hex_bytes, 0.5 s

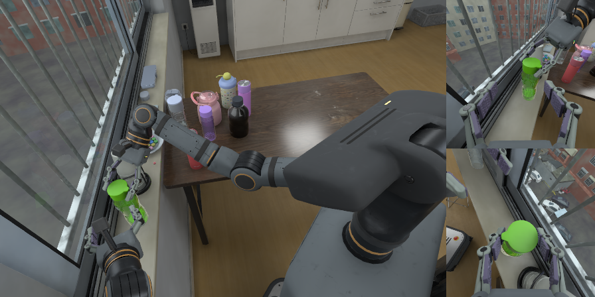R -348 577 410, -43 66 -61, -90 -26 36, 61. L -317 547 297, -51 34 79, 84 0 54, 90. Camera 865, -6 72 69, 100 8 0

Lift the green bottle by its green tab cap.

8007F48037F77F07F027D80080080080080080026A
